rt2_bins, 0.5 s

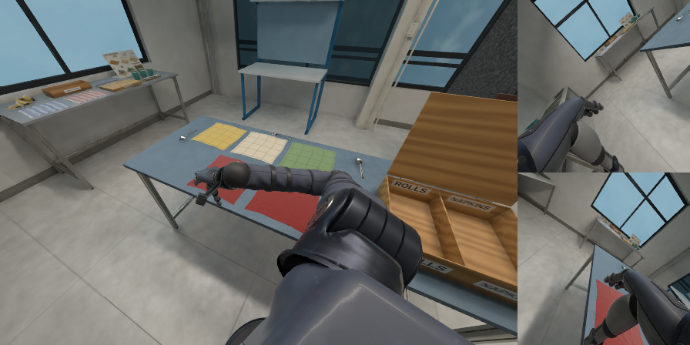R 499 -270 212, 25 0 -97, 97 -1 25, 96, tips 15 -12 123, 21 106 124, 4 106 125, -13 107 122, -28 104 102. L 500 270 213, 25 0 -97, -97 1 -25, 96, tips 15 12 123, 21 -106 124, 4 -106 125, -13 -107 122, -28 -104 102. Base. Head -52 43. Camera 101 -64 691, 45 -57 -68, -78 -62 0

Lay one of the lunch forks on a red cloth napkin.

0 128 127 128 128 128 128 0 128 128 128 128 128 128 128 128 128 128 128 128 128 128 128 128 128 128 128 128 128 0 128 128 128 128 128 128 128 128 128 128 128 128 128 128 128 180 121 71 128 128
